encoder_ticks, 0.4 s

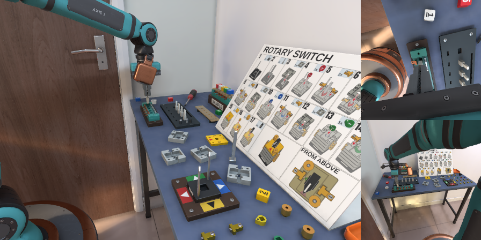R joints -37 -1 111 0 70 120, 514 344 867, 0 0 -100, 99 12 0, 4. Camera 487 -517 1119, 17 90 -40, 98 -19 0
1625,2037,3308,2047,2845,3415,4

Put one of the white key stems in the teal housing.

1624,2048,3338,2047,2805,3416,0
